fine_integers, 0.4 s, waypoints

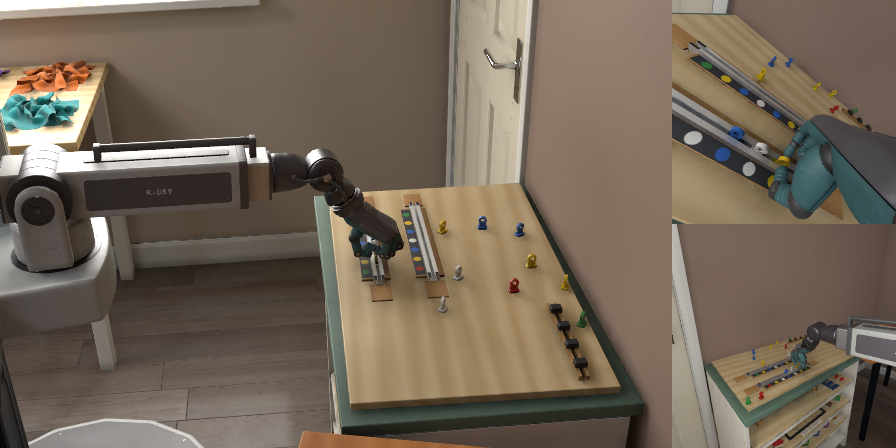R 644 -73 808, -7 4 -100, 94 -33 -8, 0, tips 18 33 104, 18 63 105, 6 35 82, -8 30 71, -18 30 63. Base. Camera 150 -1560 1793, 23 84 -50, 96 -29 -3
64388,-7279,80814,-25005,-17762,530,43,1759,3321,10432,1824,6250,10450,619,3476,8178,-789,2966,7144,-1762,3037,6334,0,0,0

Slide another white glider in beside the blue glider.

65451,-8224,83413,-25595,-16921,476,50,1746,3354,10405,1874,6277,10478,622,3613,8619,-862,3067,7743,-1824,3253,6947,-5,2,0
